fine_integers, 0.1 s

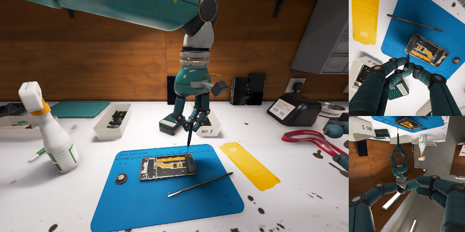R 338 -223 932, 50 87 0, -87 50 0, 33, tips 0 -26 130, 12 25 131, -12 24 131. L 487 -45 863, 0 0 -100, -51 86 0, 0, tips 0 9 145, 12 -7 147, -12 3 143. Base. Head -1 29. Camera 199 -1 1047, 88 -1 -48, -1 -100 0
33807,-22255,93184,-8204,14113,8119,3343,0,-2597,12968,1152,2467,13113,-1151,2445,13069,48669,-4548,86340,-8284,30283,-2,0,0,885,14535,1152,-727,14687,-1152,285,14330,0,0,0,-102,4976

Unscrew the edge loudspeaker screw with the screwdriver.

33835,-22228,93202,-8205,14109,8116,3367,0,-2563,12999,1152,2476,13104,-1151,2495,13050,48679,-4536,86338,-8284,30278,-3,0,0,-237,14025,1152,999,13864,-1151,572,14199,-7,-7,1,-102,4946
